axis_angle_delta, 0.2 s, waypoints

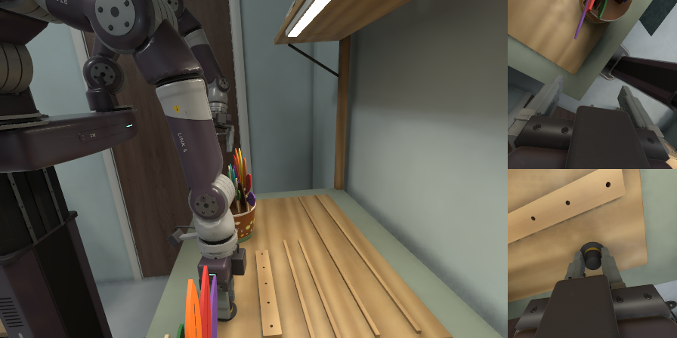R 410 -251 34, -1 0 -100, -17 -98 0, 30. L 366 227 242, -12 -31 -94, -86 -43 25, 94. Base. Camera 474 -621 413, 2 96 -30, 100 -5 -6

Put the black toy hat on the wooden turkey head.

right position: 0.0 0.3 1.1; rotation: -0.01 -0.82 -0.57 0.8; gripper: 0.0
left position: 0.0 0.1 0.0
base: 0.0 0.0 0.0
